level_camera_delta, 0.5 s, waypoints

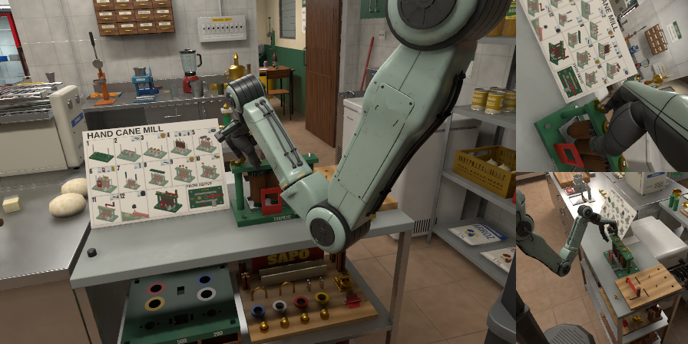R -43 356 921, 32 92 21, -54 -1 84, 37, tips 19 21 149, 17 102 150, 8 52 88, -13 49 78. Camera 515, -2 39 92, 100 5 0

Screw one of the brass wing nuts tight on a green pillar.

R506500492500501499484t500500500i504463493m500500500r500501499
